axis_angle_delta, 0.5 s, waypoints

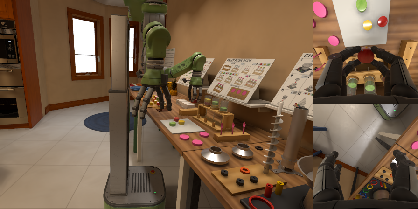R 67 -603 238, 0 0 -100, 71 70 0, 126, tips 18 -74 147, 18 74 147, -18 74 147, -18 -74 147. L 367 -118 179, -1 0 -100, -11 99 0, 22, tips 19 19 146, 18 -19 146, -18 -19 146, -18 19 146. Base. Camera 18 -1222 415, 9 97 -24, 100 -8 5

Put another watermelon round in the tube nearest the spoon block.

right position: 0.0 0.0 0.0; index: 0.0 0.0 0.0; middle: 0.0 0.0 0.0
left position: 14.7 -3.1 6.1; rotation: 0.03 -0.08 -1.00 3.6; gripper: 0.7; thumb: 0.0 -0.3 -0.1; index: 0.0 0.4 -0.2; middle: 0.0 0.4 -0.1; ring: 0.0 -0.4 -0.1
base: 0.0 0.0 0.0
